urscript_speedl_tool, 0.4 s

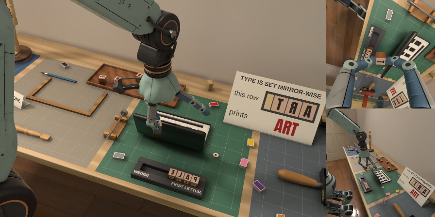R 33 531 579, 11 99 -1, 40 -4 92, 85, tips 0 -20 146, 16 11 147, -98 56 127. Base. Camera 694, 5 64 76, 100 -7 0

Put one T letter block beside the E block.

speedl(in_tool([-0.009, -0.081, 0.164, 0.00, -0.09, 0.77]), a=5)
rq_move(128)
set_thumb([0.000, 0.000, 0.000])
set_index([0.000, 0.000, 0.000])
set_middle([0.000, 0.000, 0.000])
set_base([0.000, 0.000, 0.000])
